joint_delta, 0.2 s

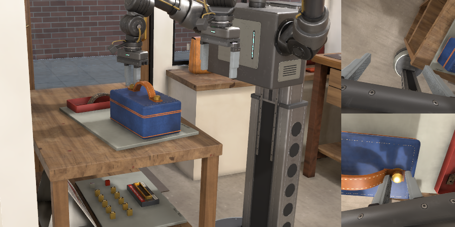R joints 117 22 -110 109 -73 20 161, 494 -158 151, 0 0 -100, 26 -97 0, 30. L joints 143 32 -131 100 -75 41 148, 505 310 292, 0 0 -100, 0 -100 0, 110. Torso joints 707. Base. Camera 1416 1323 586, -57 -77 -30, -81 59 2

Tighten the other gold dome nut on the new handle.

R506498490503511502370506 L500501500501500499500500
